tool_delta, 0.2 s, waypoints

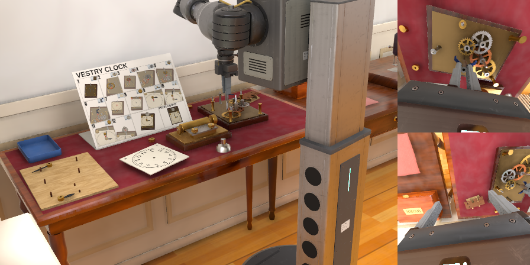R 309 510 1993, 0 100 0, -76 0 -65, 110. L 84 627 1891, 0 100 1, 46 1 -89, 13. Base. Camera 738, -2 39 92, 100 5 0

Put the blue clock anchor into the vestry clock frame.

R500500500 L500500504500500500487 B500500500
